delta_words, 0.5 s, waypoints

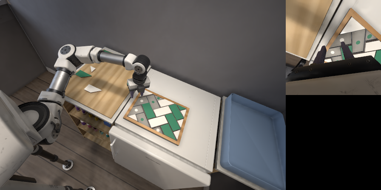R 45 609 456, 0 100 0, 94 0 34, 49. Base. Camera 1537, 10 80 60, 99 -13 0

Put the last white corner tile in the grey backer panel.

R left 143 away 113 cw 1 close 8 B500500500
